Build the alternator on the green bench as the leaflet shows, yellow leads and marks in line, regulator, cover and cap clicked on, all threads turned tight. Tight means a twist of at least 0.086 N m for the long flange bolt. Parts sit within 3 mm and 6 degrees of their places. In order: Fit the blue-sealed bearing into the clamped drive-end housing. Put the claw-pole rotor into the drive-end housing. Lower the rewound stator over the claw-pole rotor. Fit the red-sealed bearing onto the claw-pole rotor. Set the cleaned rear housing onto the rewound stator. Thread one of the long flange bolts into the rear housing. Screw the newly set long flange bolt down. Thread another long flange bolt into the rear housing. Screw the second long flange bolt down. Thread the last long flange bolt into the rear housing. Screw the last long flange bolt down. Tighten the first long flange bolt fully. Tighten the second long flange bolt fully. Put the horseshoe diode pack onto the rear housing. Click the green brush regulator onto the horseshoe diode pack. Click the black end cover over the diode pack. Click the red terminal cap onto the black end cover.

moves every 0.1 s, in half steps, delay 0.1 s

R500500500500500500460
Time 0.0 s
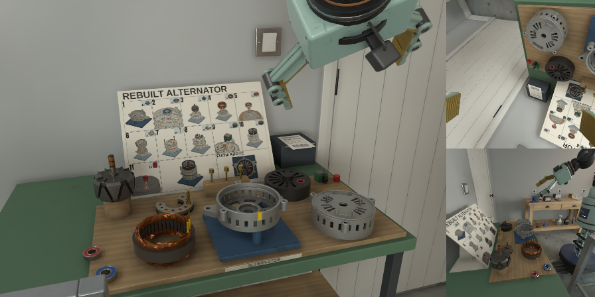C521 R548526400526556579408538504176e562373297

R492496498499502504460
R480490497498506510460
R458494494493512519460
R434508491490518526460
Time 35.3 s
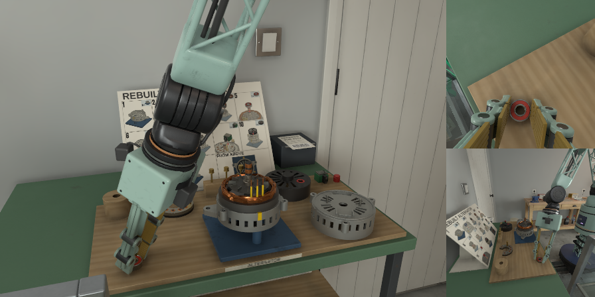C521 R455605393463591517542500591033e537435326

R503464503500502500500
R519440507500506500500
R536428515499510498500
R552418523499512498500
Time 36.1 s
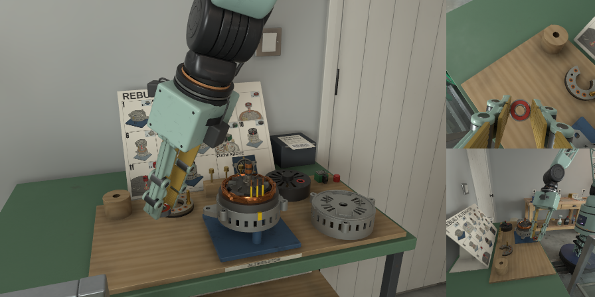C521 R472578400465591522553500585033e552417320

R580434535499514498500
R584440536499514498500
R584444536500514498500
R587450539500514498500
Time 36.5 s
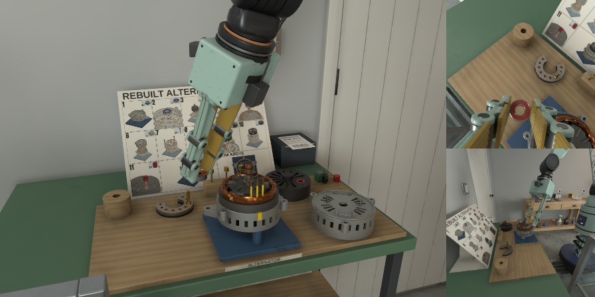C521 R490564408467591525562501579033e565407318

R587458539499514498500
R581478538499512498500
R570498533501510496500
R546518521503510497500
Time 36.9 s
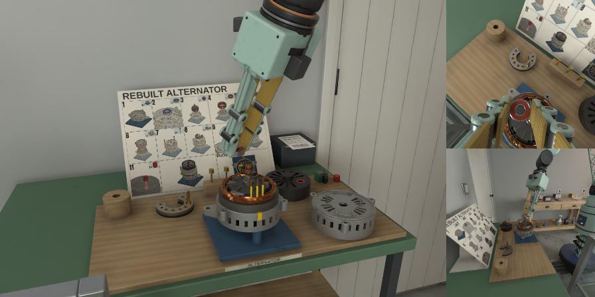C521 R508557416469591527569501573033e577401317

R522528509
R508522502500504498500
R502508500
hold
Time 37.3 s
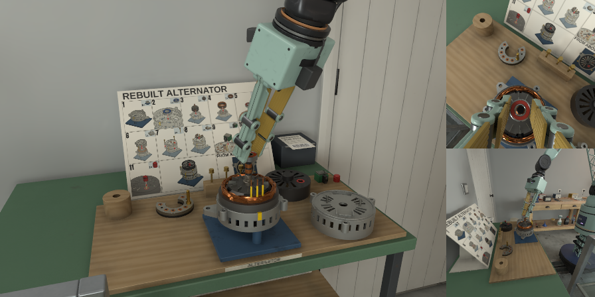C521 R512561418471591529572500570033e579402320

hold
R500512502
R499526504
R499538504
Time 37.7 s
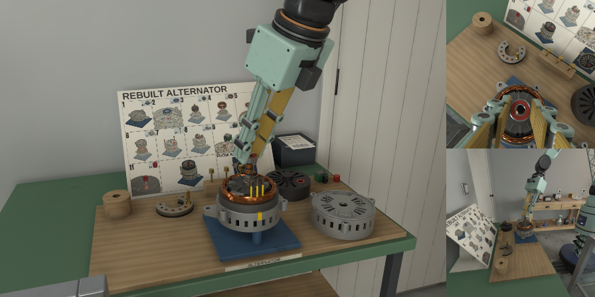C521 R512563418472591529572500570033e578402320

R500540500
R500534500502500500500
R500526500
R500520500
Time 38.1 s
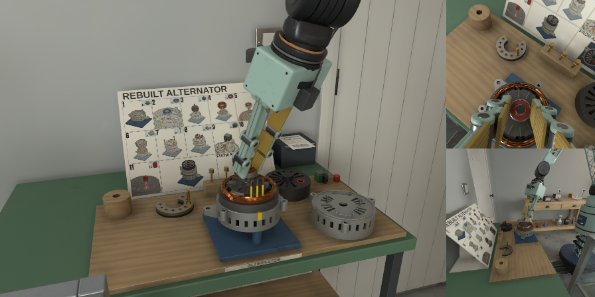C521 R512571418472591529572500570033e576406324

R500518500
hold
hold
hold
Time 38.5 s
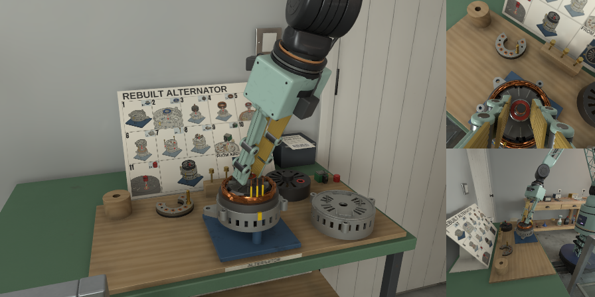C521 R512573418471591530572500570033e575408326

hold
R500500498500500500513
hold
R500500500
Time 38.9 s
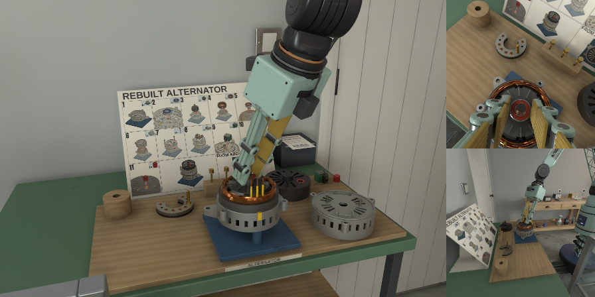C521 R512574418472591529572500570041e575408326

hold
hold
hold
R500484500500496498540
R504466501499492498540
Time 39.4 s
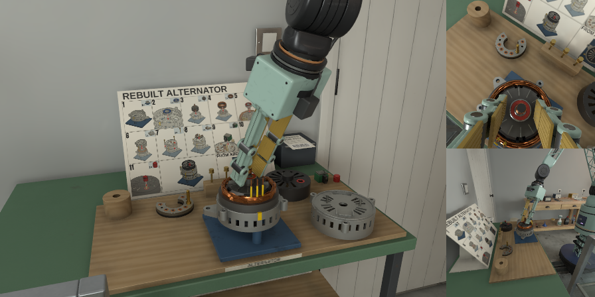C521 R512573418472591529571500570046e575408326

R520444503497480497540
R541436508497466495540
R569448512495458495540
R589474515495456495540
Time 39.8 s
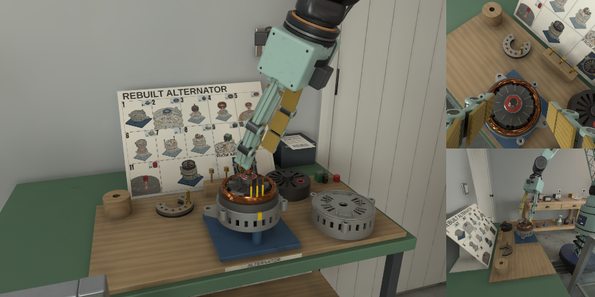C521 R519561419470592523557498582094e581403323

R598500519495456497540
R603514516496454499540
R603532518496454499532
R598544519496454499500
